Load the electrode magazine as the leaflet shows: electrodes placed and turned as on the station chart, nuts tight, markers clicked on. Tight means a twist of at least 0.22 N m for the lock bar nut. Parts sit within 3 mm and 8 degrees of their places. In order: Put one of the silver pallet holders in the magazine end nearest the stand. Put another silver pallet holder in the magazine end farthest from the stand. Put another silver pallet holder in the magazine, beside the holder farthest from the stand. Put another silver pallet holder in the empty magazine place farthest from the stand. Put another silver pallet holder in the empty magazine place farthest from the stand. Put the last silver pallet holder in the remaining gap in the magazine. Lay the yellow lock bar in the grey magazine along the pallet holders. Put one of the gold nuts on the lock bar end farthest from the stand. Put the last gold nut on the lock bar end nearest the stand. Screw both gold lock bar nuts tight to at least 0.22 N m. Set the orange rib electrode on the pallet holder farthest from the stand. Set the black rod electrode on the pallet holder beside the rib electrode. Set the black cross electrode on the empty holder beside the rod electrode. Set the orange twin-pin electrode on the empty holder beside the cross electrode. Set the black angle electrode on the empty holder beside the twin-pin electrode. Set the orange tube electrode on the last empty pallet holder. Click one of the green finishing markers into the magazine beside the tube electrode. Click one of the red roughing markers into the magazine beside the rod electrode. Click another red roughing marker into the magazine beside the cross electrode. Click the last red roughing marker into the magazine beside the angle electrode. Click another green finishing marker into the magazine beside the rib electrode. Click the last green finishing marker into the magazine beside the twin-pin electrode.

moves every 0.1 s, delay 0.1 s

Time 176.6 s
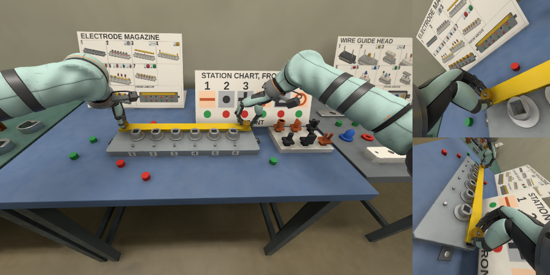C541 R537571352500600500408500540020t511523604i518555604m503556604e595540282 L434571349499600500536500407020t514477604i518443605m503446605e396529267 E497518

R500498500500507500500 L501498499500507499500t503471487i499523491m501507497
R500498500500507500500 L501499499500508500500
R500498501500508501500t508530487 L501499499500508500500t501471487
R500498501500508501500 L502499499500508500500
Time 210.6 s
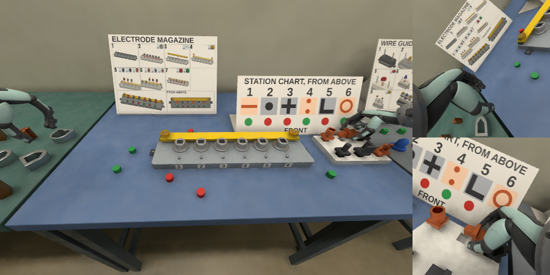C541 R624576347459591501500499600024t513514605i513565605m505537562e626539252 L411551312500600500484500401036t513485605i517437606m504437605e373524226 E497518

Rt500501500i500499500
Rt500505500i500495500
hold
Rt500505500i500495500
Rt500505500i500495500
Rt500505500i500495500
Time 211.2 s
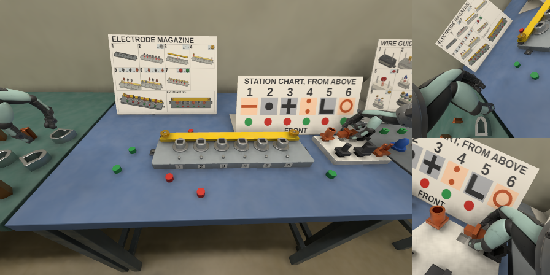C541 R624576347459591501500499600017t513518605i513560605m505536562e626539252 L411551312500600500484500401036t513485605i517437606m504437605e373524226 E497518

Rt500505500
Rt500505499i500495499
Rt501510497i502489497m500500498
Rt501516495i502483495m500500497
hold
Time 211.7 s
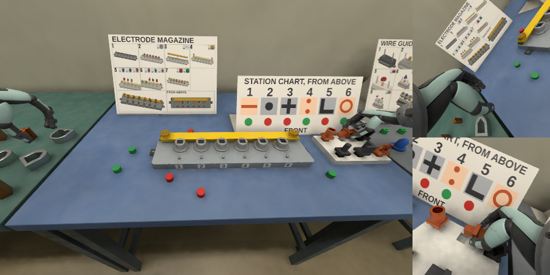C541 R624576347459591501500499600013t513521605i513557605m505537561e626539252 L411551312500600500484500401036t513485605i517437606m504437605e373524226 E497518

Rt501517495i502483495m500500497
hold
Rm500500497
hold
